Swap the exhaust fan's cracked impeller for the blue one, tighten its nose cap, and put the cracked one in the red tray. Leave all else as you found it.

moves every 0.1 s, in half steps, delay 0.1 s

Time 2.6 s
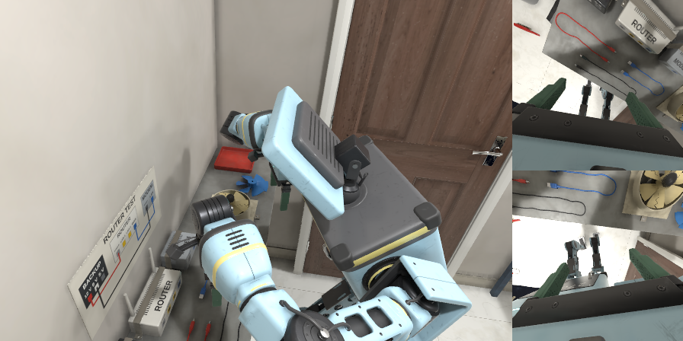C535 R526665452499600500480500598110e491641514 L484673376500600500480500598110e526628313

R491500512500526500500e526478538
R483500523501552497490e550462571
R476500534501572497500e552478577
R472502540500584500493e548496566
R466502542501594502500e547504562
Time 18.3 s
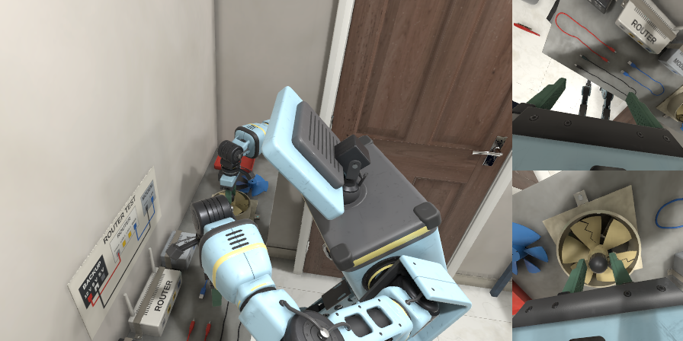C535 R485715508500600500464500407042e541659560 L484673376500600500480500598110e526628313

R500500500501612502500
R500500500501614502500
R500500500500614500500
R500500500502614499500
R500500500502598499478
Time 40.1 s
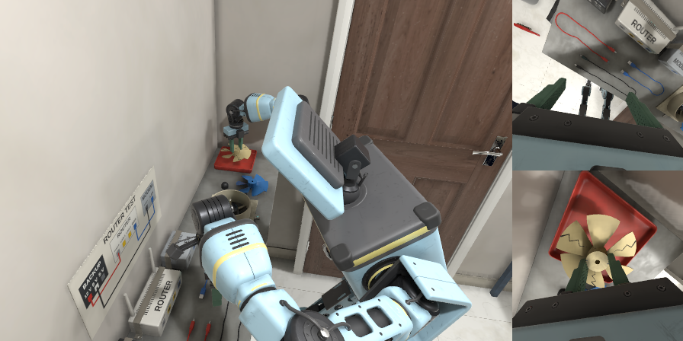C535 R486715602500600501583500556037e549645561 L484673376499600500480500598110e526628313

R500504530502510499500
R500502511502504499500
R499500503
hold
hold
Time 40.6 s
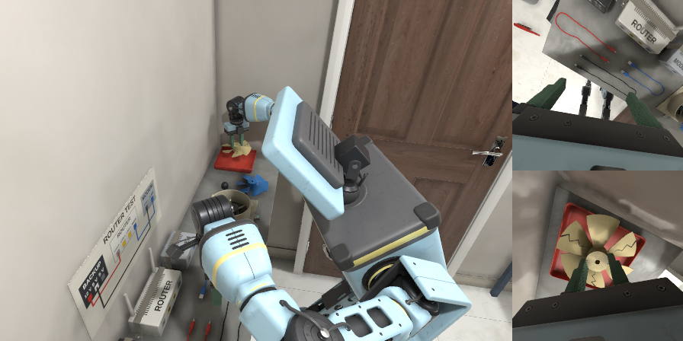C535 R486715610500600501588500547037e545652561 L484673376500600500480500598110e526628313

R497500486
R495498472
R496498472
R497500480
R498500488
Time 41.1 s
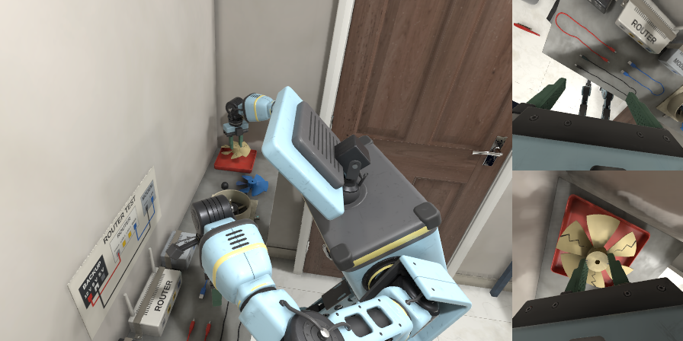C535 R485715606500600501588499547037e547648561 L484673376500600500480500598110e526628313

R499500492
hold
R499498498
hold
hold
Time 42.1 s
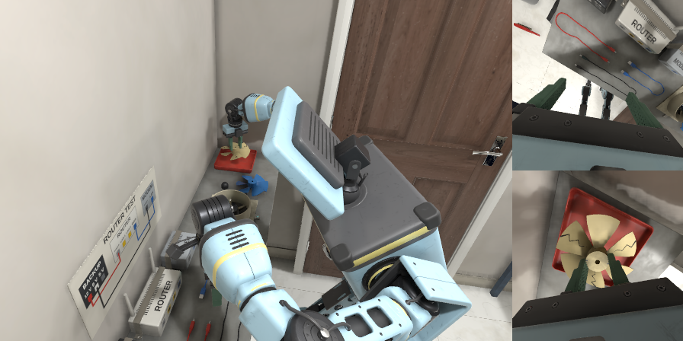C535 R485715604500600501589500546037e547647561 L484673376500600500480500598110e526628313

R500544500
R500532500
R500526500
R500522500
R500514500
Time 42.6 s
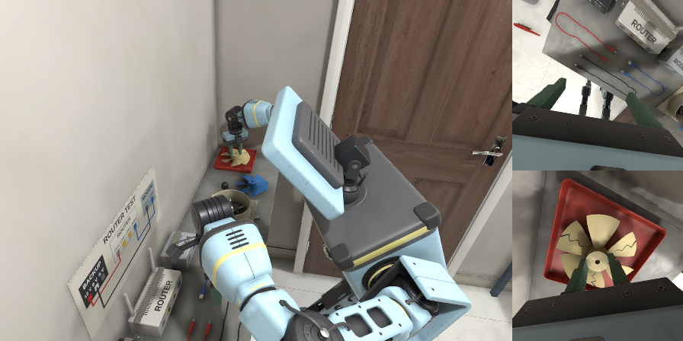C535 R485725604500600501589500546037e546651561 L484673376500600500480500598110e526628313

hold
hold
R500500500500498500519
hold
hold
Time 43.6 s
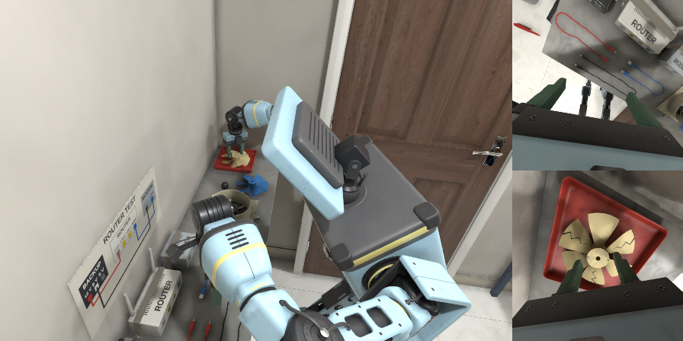C535 R485723603500600501588500547056e546650561 L484673376500600500480500598110e526628313

R532476427500486500503e551430495
R542488409498484501500
R547496399497484499500
R546500397497482499500
R546500395498482501500
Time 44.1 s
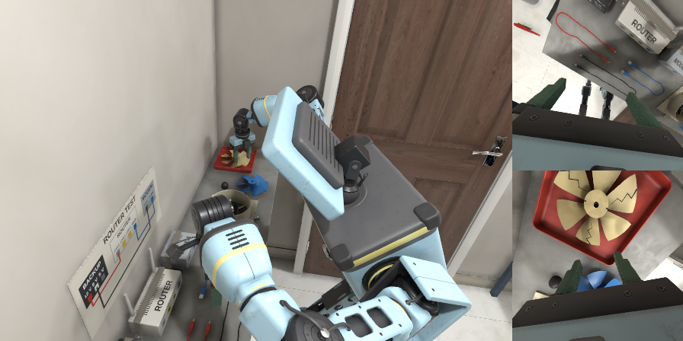C535 R495719581500600501581499559059e559632558 L484673376500600500480500598110e526629313

R546500395498482501500
R543502400497482499500
R534506422497486499500
R520510455498492501500
R509512478498496501500
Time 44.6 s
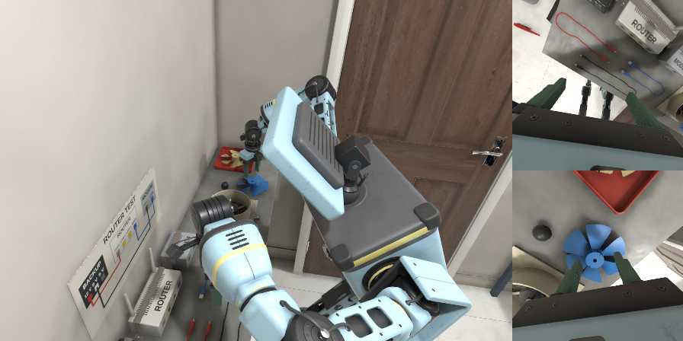C535 R506720557500600501571499570059e567620553 L484673376500600500480500598110e526628313

R503508490
R502504495
hold
hold
R499514496
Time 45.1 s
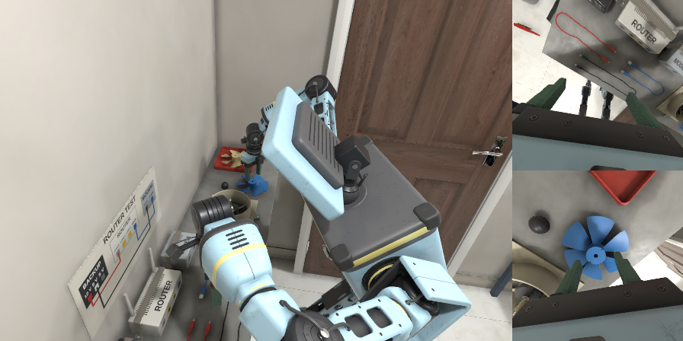C535 R507721554500600500570500571059e567619553 L484673376500600500480500598110e526629313

R497528492
R497534492
R499530498500500500474
R500516500
hold
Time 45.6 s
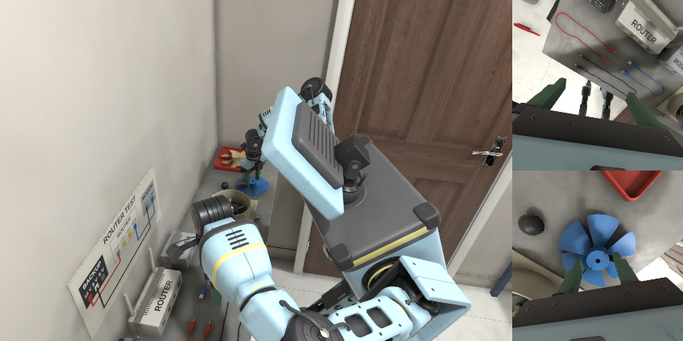C535 R506728553500600500570500571055e564622554 L484673376500600500480500598110e526629313

hold
hold
hold
R500472500500500500492
R497440499
R495414493
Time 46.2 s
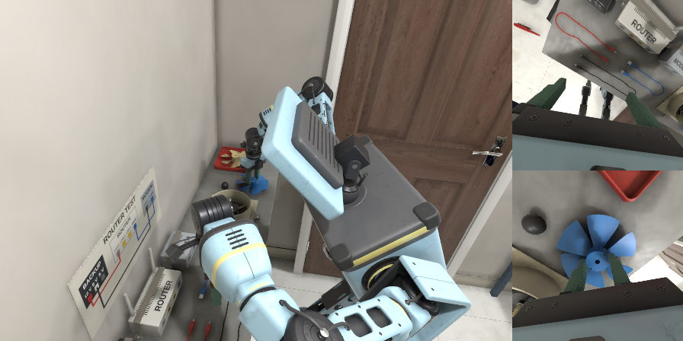C535 R506724553500600500570500571039e565621554 L484673376500600500480500598110e526629313

R490402484
R478410457
R466428427499502498500
R457460407
R450488395500500500500
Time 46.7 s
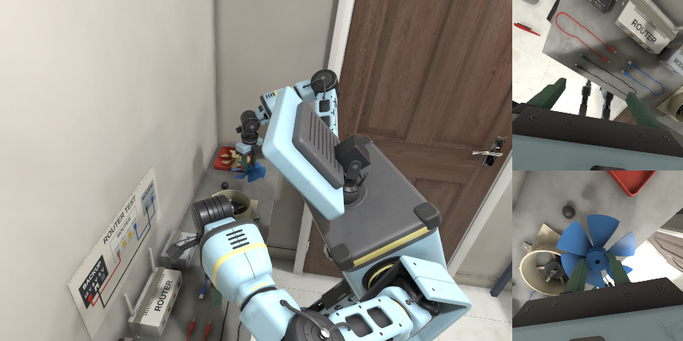C535 R501701541500600501571500570039e570613548 L484673376500600500480500598110e526628313

R449502391
R451504390
R453510398498502501500
R461516412
R474520445e444506490
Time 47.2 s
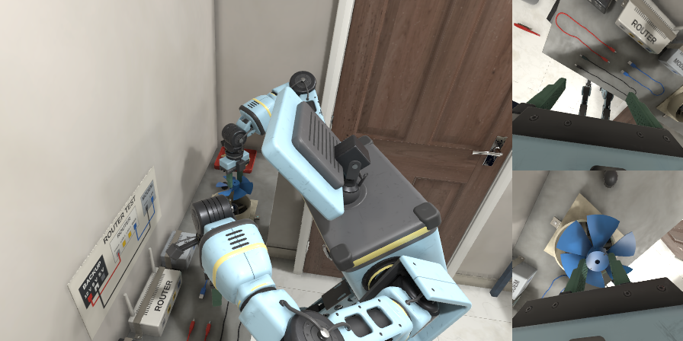C535 R488702512501600501571499570039e549615548 L484673376500600500480500598110e526628313

R489522481
R497516497
R499510498
hold
R500502500
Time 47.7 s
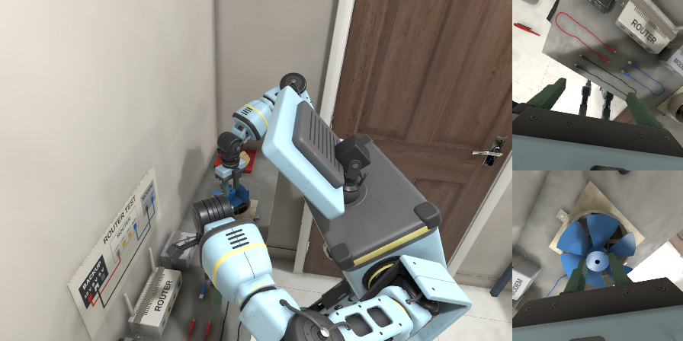C535 R485706507500600501571499570039e540617547 L484673376500600500480500598110e526628313

R500502500
hold
hold
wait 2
R497502499
R497504499
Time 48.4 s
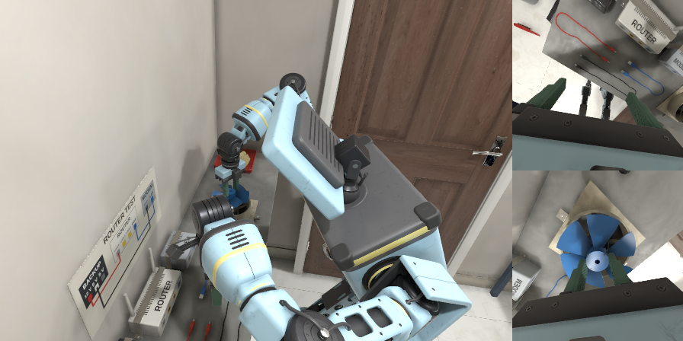C535 R485707507500600501571499570039e540617547 L484673376500600500480500598110e526628313

R497506499
R499504498
R502504499
hold
R496502499
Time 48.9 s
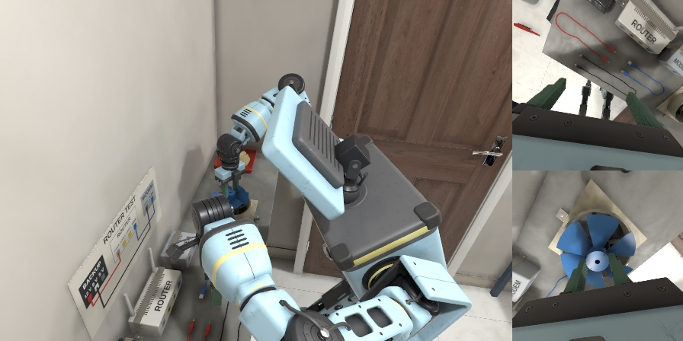C535 R485708507500600501571499570039e539617547 L484673376500600500480500598110e526628313

R494504500
R498506501
R500508500
R504506499
R502504499
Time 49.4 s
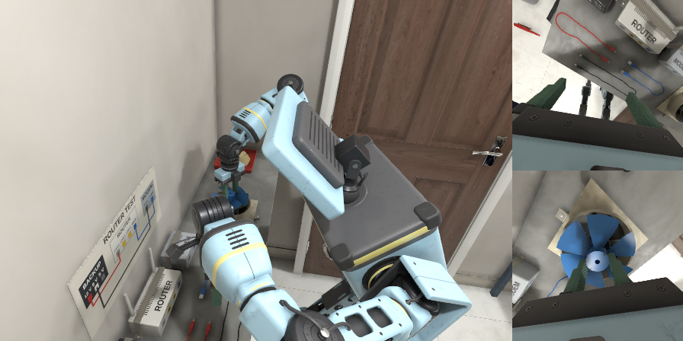C535 R485709507500600501571499570039e538618547 L484673376500600500480500598110e526628313

R496502501
hold
R501500497
hold
R497500499
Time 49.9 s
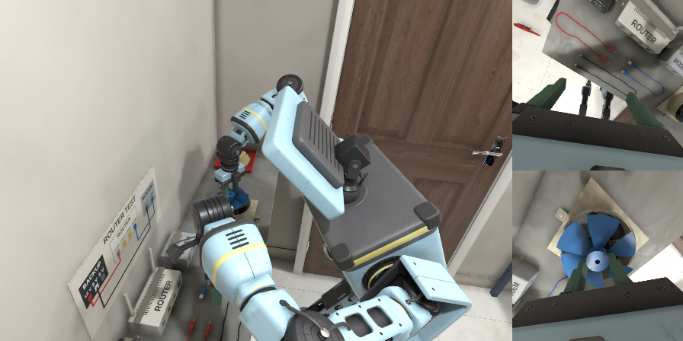C535 R485710506500600501571499570039e538618547 L484673376500600500480500598110e526628313

hold
R501500502
R503500503
R499500504
R495500504
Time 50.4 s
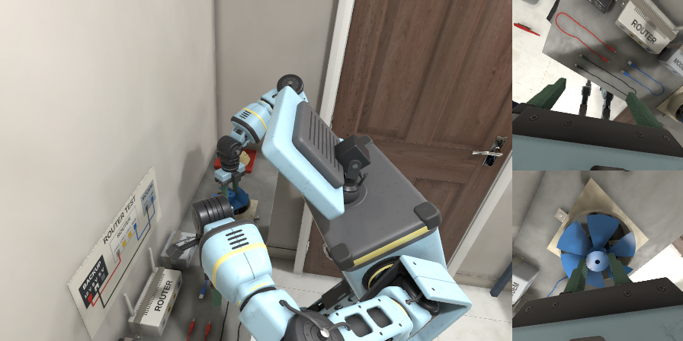C535 R485710507500600501571500570039e538618547 L484673376500600500480500598110e526628313

R497502499
R499506498501502502500
R499508498
R500508500
R500510500
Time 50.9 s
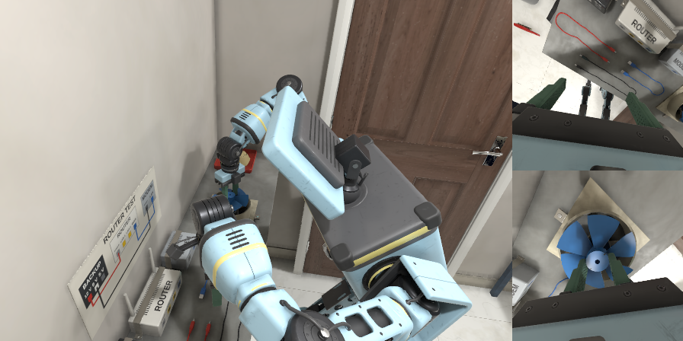C535 R485711507500600501572500570039e537619547 L484673376500600500480500598110e526628313

R500510500
R500510500
R500510500
R500510500
R500508500
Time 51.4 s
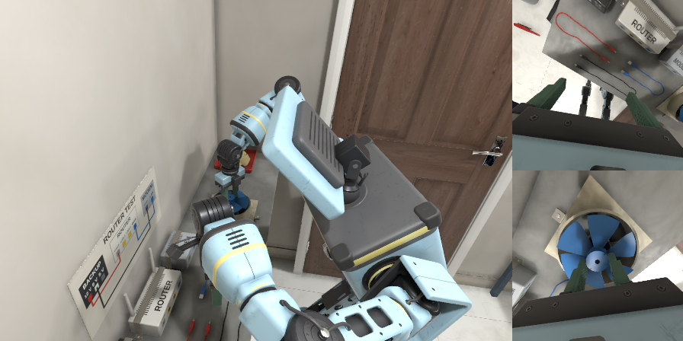C535 R485714507500600501572500570039e536620547 L484673376500600500480500598110e526628313

R500508500
R500510500
R500510500
R500510500
R500510500
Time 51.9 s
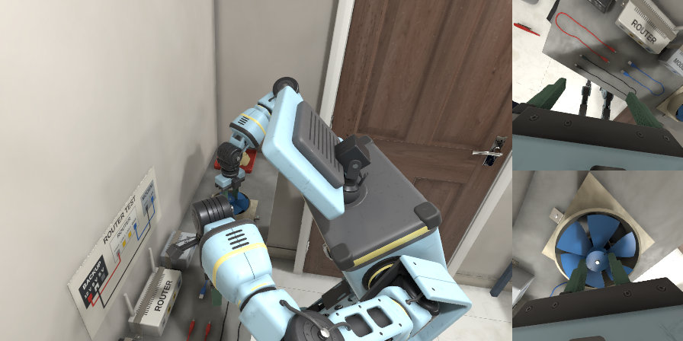C535 R485717507500600501572500570039e535621548 L484673376500600500480500598110e526628313

R500508500
hold
hold
R500500500
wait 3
R500500500500500500517
hold
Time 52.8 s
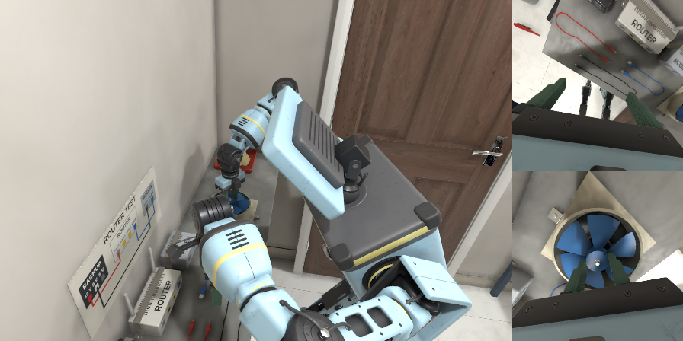C535 R485718507500600501572500570039e534622548 L484673376500600500480500598110e526628313

hold
hold
hold
R498486501500498500500
R499462503
R494454530500488500500
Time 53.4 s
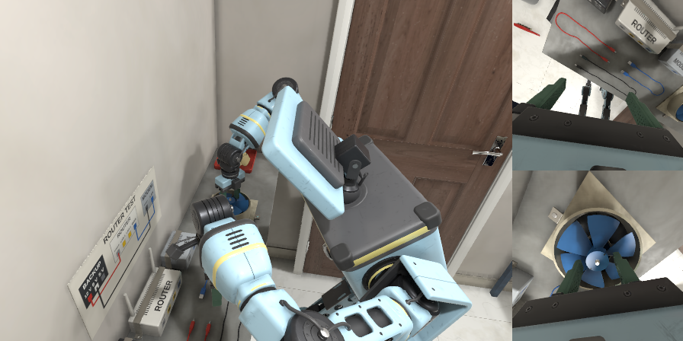C535 R484716507500600501571500570056e535621548 L484673376500600500480500598110e526628313

R485462571500476500497
R478476599499470498500
R477492610499466498500
R478502612502466499500
R476506614502466499500
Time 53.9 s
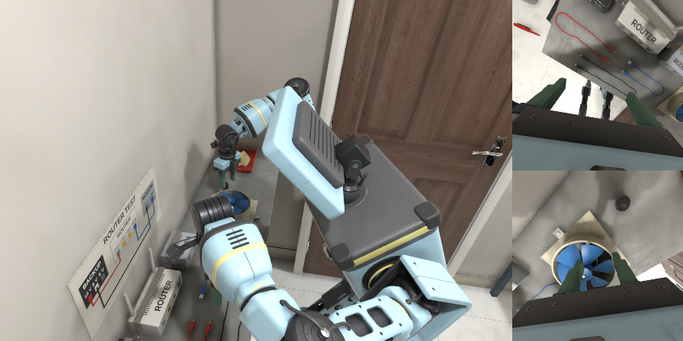C535 R481708526500600499554500584053e546624553 L484673376499600500480500598110e526628313

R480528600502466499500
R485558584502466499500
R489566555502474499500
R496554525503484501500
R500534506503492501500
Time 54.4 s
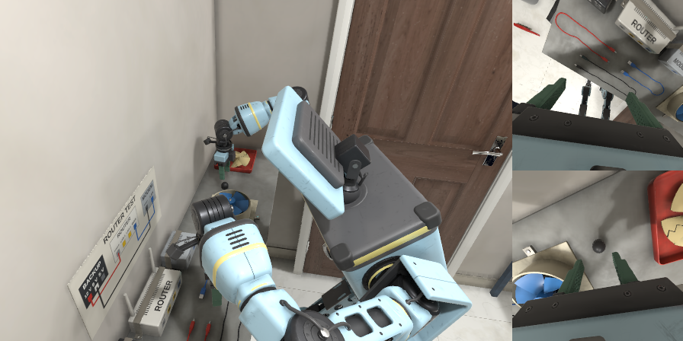C535 R476718550501600500527500596053e546634557 L484673376499600500480500598110e526628313

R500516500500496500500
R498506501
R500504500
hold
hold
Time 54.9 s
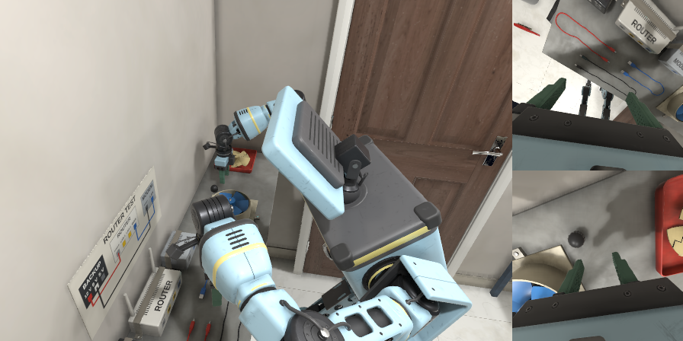C535 R475723551500600500523500597053e545637558 L484673376500600500480500598110e526628313

hold
R497500499500502500497
R485500493500510500500
R471502485500520500500
R466502480501522502500e477532502
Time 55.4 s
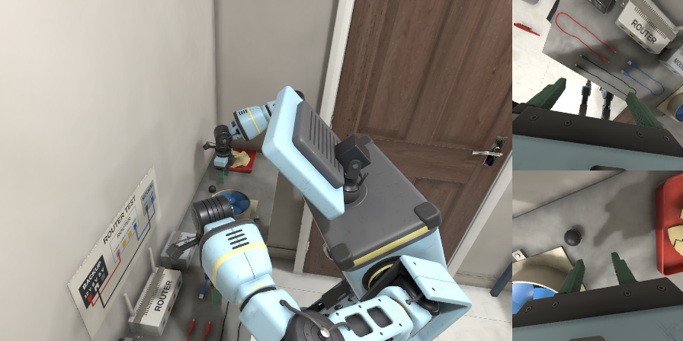C535 R474722550500600500526500597050e545639558 L484673376499600500480500598110e526628313

R467502480501522502500e478546504
R468502482500522500500e480558505
R471502485500520500500e479550501
R477502489502518499500e480524497
R481502490501516502500e483504495
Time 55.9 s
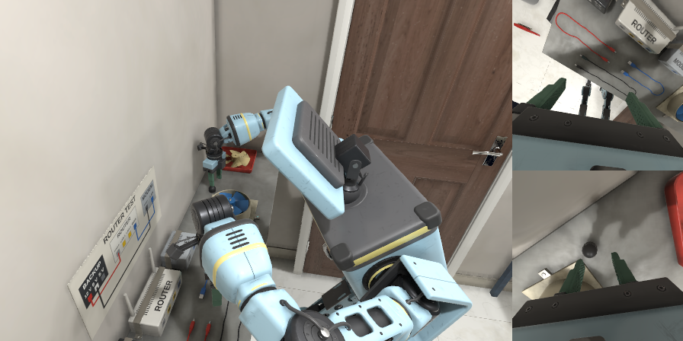C535 R465723545500600500545500589050e539651559 L484673376499600500480500598110e526628313

R487502492501510502500e488496496
R492502496
R496500499
R497498499500500500500
hold
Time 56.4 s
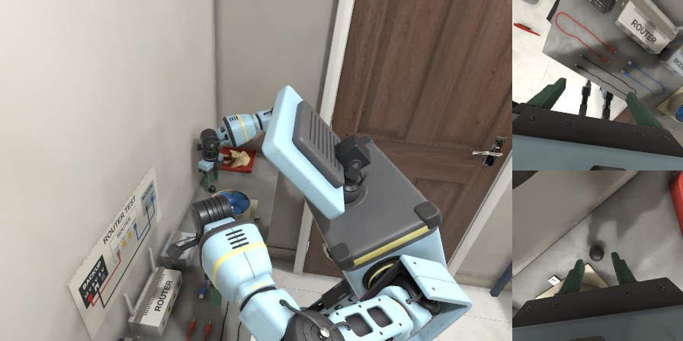C535 R462723544500600501552499585050e536651558 L484673376500600500480500598110e526628313

hold
R500516500
R499530498
R499532498
R500528500
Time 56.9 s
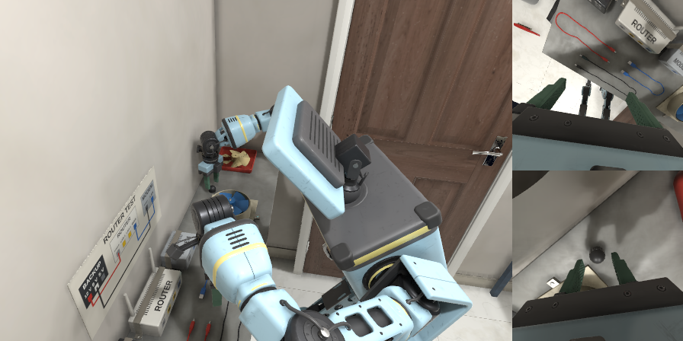C535 R462727543500600501552499585050e534650557 L484673376500600500480500598110e526628313

R500526500
R500522500500500500470
R500512500
R500504500
hold
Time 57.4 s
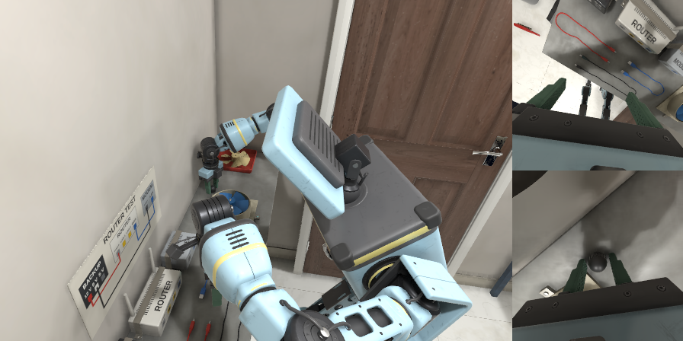C535 R462733543500600501552499585034e532649556 L484673376500600500480500598110e526628313

hold
hold
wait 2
R500476500
R499448498498498501500
R501424496498482501500
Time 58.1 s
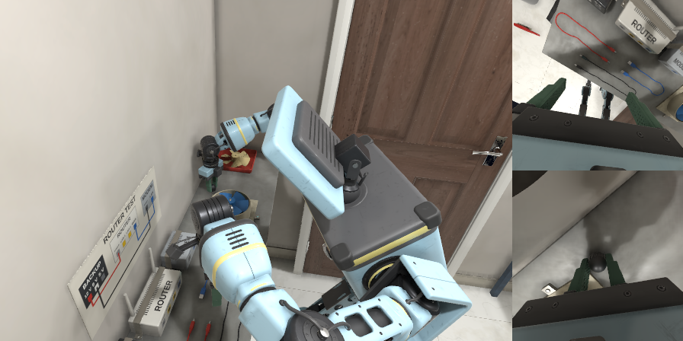C535 R462729543500600501552499585030e533649556 L484673376500600500480500598110e526628313

R505412490500464500500
R515412469500448500500
R528420448501438497500
R544448427501436497500
R556478412499436498500
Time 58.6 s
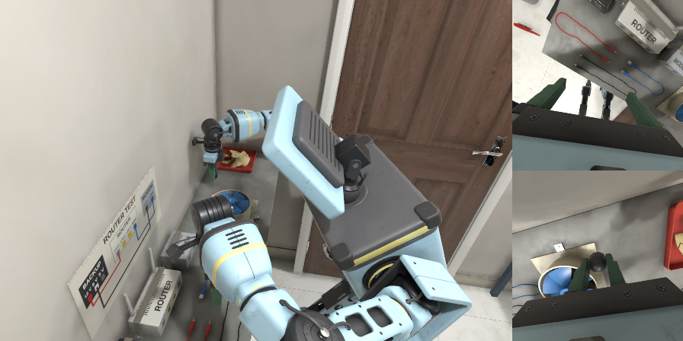C535 R467707535499600501512499599030e540654559 L484673376500600500480500598110e526628313

R560496405497434499500
R561502407499436498500
R555510415499442498500
R545516429497450499500
R528520458497468499500e497460497
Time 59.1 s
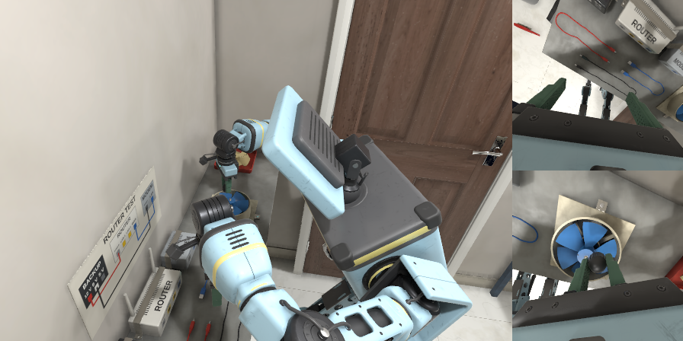C535 R481707513499600502459498591030e541663560 L484673376500600500480500598110e526628313

R511522483499486498500e498482501
R502518495e499498503
R501508497e501502502
R500504500e504500501
hold
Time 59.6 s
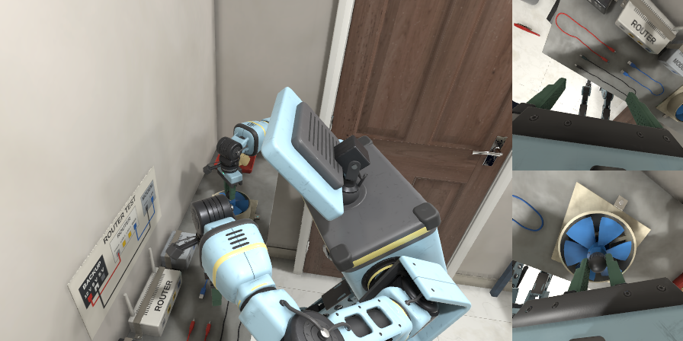C535 R484711507500600501446499584030e540658560 L484673376499600500480500598110e526629313

R500502500
R502502499499498498500
hold
R500500500500500500500
hold
R502502499
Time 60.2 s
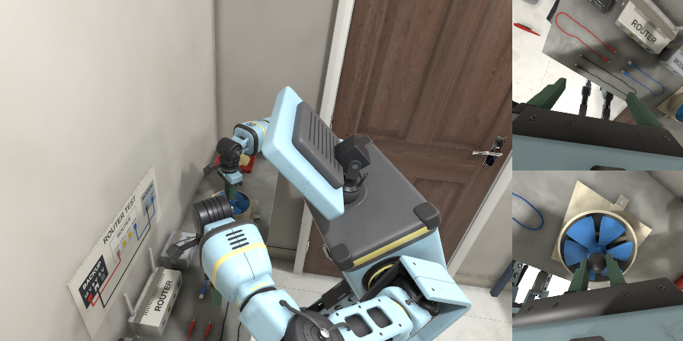C535 R484711507500600501445500584030e540657560 L484673376500600500480500598110e526628313

R504504501e502538499
R504506501e503536501
R501508502e503514501
R501510502e503502501
R500510500e503502503
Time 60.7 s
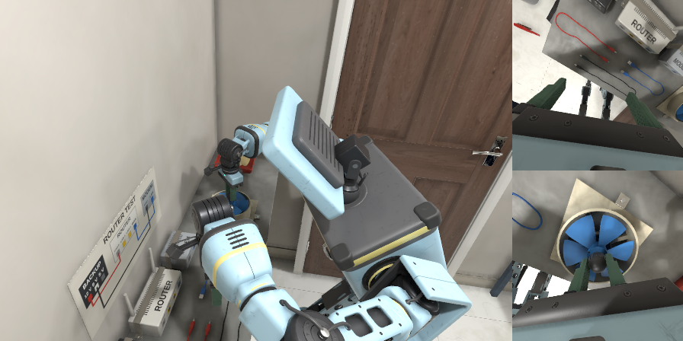C535 R485713507500600501446499584030e541663560 L484673376500600500480500598110e526628313

Re503504501
R500500500
hold
hold
hold
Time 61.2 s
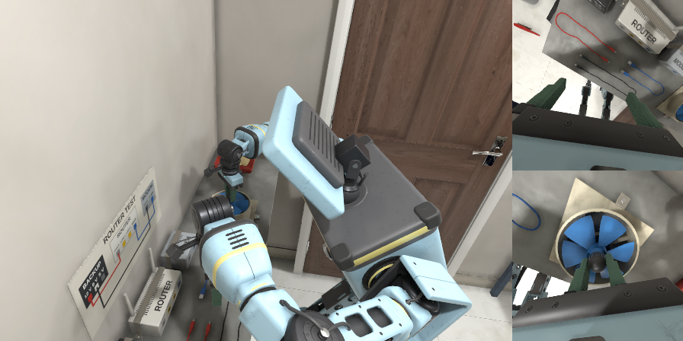C535 R485714507500600501446499584030e541662560 L484673376500600500480500598110e526628313

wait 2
R502502499498548501500
R502504499498598501500
R502504499499614498500
R502504499499614498500
R502504499500614500500e503498501
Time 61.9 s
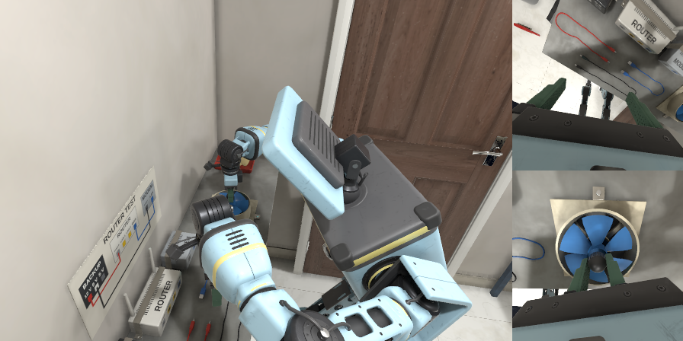C535 R485714507500600500500500600030e541665560 L484673376500600500480500598110e526628313

R502504499500614500500
R502504499499616498500
R502504499501616497500
R502504499501614497500
R502504499501614497500
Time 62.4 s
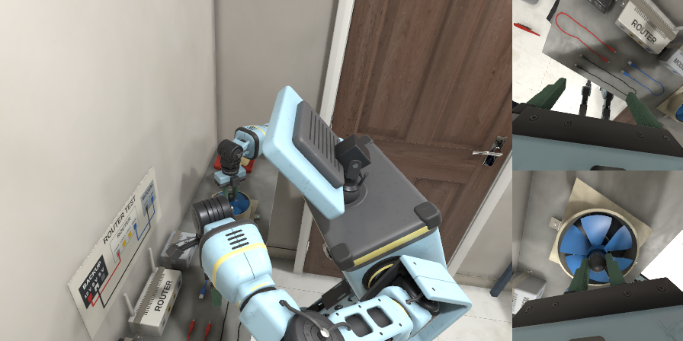C535 R485714507500600500589500546030e541664560 L484673376500600500480500598110e526628313

R503504501501614497500
R503504501501616497500
R503504501501616497500
R504504501501614497500
R504504501501616497500
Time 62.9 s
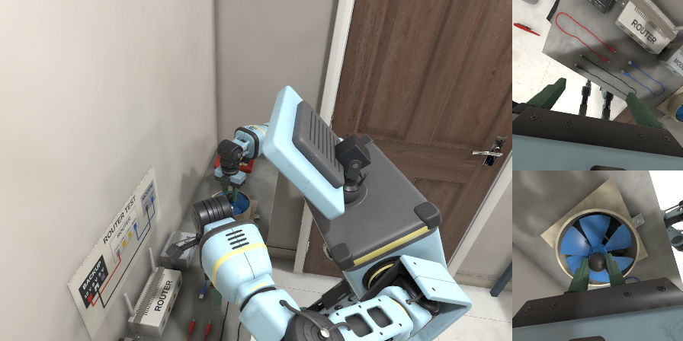C535 R485714507499600500582500442030e541664560 L484673376500600500480500598110e526628313

R504504501501616497500
R504504501501614497500
R504504501501614497500
R504502501501614497500
R504502501501614497500
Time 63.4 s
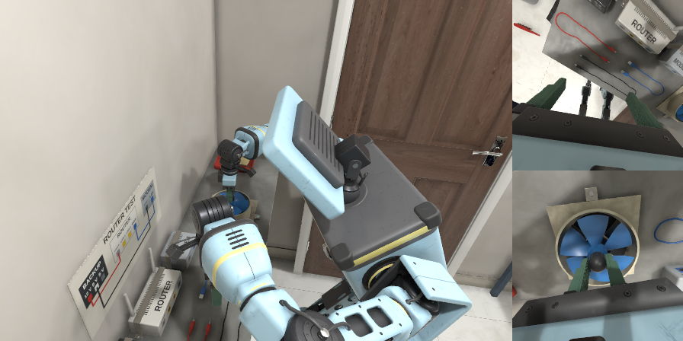C535 R485714507499600500486500401030e541665560 L484673376500600500480500598110e526628313

R504500501501616497500
R504498501501616497500
R504498499501614497500
R504496499501614497500
R504496499501614497500
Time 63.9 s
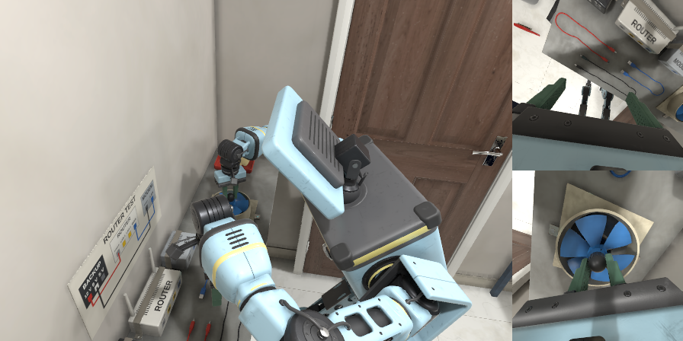C535 R485714507499600500406499467030e541666560 L484673376500600500480500598110e526628313

R504494499501606497500
R504494499499566498500
hold
R504494499
R504494499499500498500
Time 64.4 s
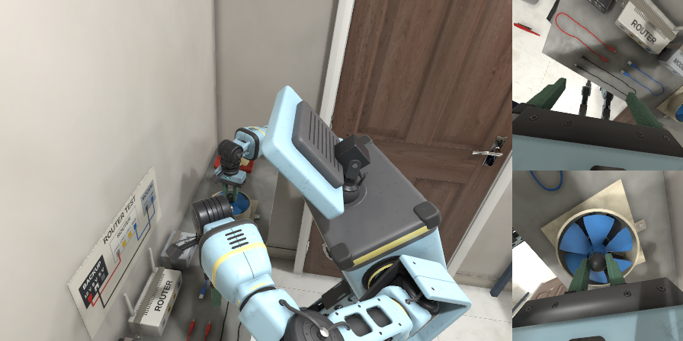C535 R485714507499600500408499538030e541667560 L484673376500600500480500598110e526628313

hold
hold
R502500499500500500500
hold
hold
